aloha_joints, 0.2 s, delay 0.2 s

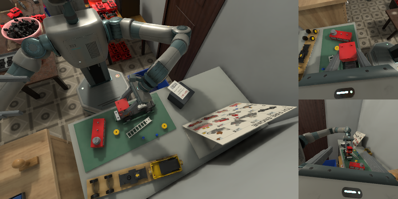R joints 48 54 11 120 -57 75 -8, 464 -269 1094, 30 94 -13, 95 -31 -3, 128. L joints 107 41 -90 99 -53 65 -36, 595 55 926, -2 -66 -75, -100 3 0, 58. Torso joints 448. Base. Camera 866 8 1556, -36 27 -90, 46 88 8
[1.864, 0.710, -1.565, 1.728, -0.920, 1.126, -0.627, 0.45, 0.831, 0.950, 0.187, 2.091, -0.988, 1.317, -0.139, 1.00, 0.448, 0.000, 0.000, 0.000]

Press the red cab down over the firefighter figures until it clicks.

[1.847, 0.713, -1.570, 1.737, -0.933, 1.113, -0.632, 0.37, 0.831, 0.950, 0.187, 2.091, -0.988, 1.317, -0.139, 1.00, 0.448, 0.000, 0.000, 0.000]
